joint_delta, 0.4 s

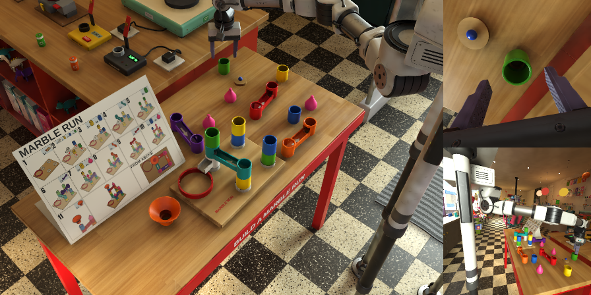R joints 51 86 -101 56 -88 79 -116, 850 -256 86, 0 0 -100, 85 52 0, 68. Torso joints 671. Base. Camera 207 993 1145, 31 -59 -74, -89 -46 0

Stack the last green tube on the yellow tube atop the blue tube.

R494482492488492483497500 B500500500
